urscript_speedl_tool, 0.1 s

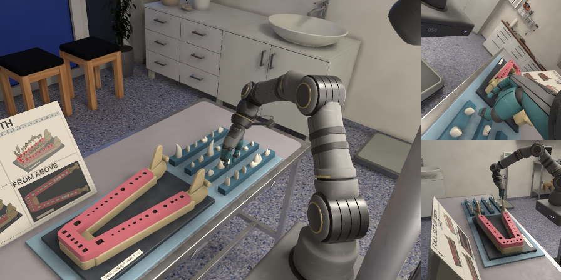R 105 681 937, 0 100 0, -63 0 -77, 14, tips 12 20 105, 13 59 105, 5 37 62. Base. Camera 1608, 4 54 84, 100 -7 0

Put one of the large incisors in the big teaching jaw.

speedl(in_tool([-0.006, -0.008, 0.080, 0.00, 0.00, 0.00]), a=5)
rq_move(210)
set_thumb([0.000, 0.000, 0.000])
set_index([0.000, 0.000, 0.000])
set_middle([0.000, 0.000, 0.000])
set_base([0.000, 0.000, 0.00])
